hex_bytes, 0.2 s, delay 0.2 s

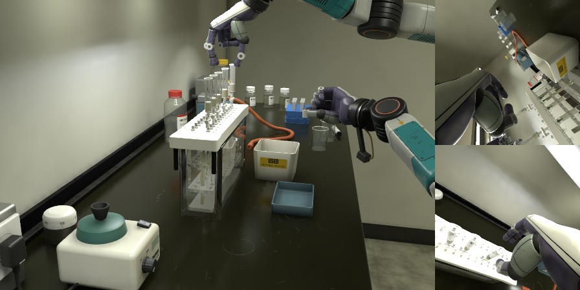R 20 124 1066, 0 100 0, -91 0 41, 41, tips 14 19 122, 23 76 123, 6 76 123, -8 31 78, -18 32 70. L 200 236 1054, -96 0 28, -28 0 -96, 0, tips 17 -34 104, 19 -62 105, 7 -36 87, -9 -32 78, -18 -32 70. Camera 441, 0 29 96, 100 -1 0

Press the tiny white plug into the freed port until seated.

8008008008008008008DA800800800800800800800800800800800800800800800800800800800800800FFF800800800800800800800800800800800800800800800
